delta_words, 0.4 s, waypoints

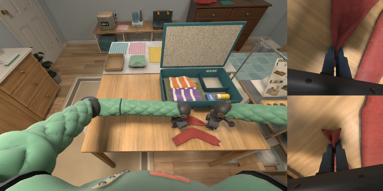R 427 807 361, 0 100 0, -43 0 -90, 6. L 203 807 364, -1 100 0, 41 1 -91, 6. Base. Head 0 52. Camera 1621, -1 79 61, 100 2 0

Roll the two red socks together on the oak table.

R left 1 up 21 near 4 tipaway 0 close 1 L up 20 near 3 tipaway 0 close 1 B500500500
